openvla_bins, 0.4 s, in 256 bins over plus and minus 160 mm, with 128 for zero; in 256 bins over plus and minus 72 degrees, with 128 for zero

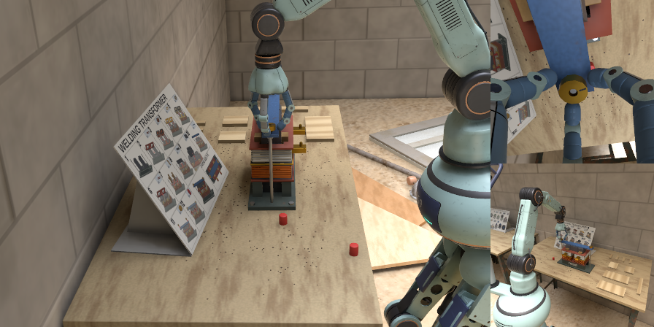R 58 -90 1539, 4 90 43, 70 28 -65, 35, tips 0 -26 147, 22 13 147, -22 13 147. Base. Camera 802, -4 -90 -43

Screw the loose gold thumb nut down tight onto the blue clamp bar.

128 130 129 126 80 105 63 128 128 128 128 128 128 128 128 128 128 128 128
